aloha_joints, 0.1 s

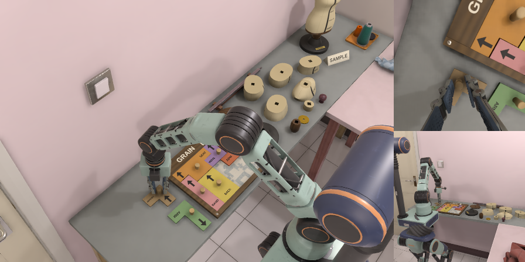R joints -20 39 -8 97 7 45 59, 535 121 32, -1 0 -100, -78 -63 0, 27. Torso joints 280. Base. Camera -40 602 1284, 40 -48 -78, -76 -65 0
[-0.343, 0.673, -0.147, 1.692, 0.131, 0.792, 1.025, 0.20, 0.280, 0.000, 0.000, 0.000]

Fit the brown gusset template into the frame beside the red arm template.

[-0.341, 0.670, -0.145, 1.699, 0.134, 0.778, 1.022, 0.00, 0.280, 0.000, 0.000, 0.000]
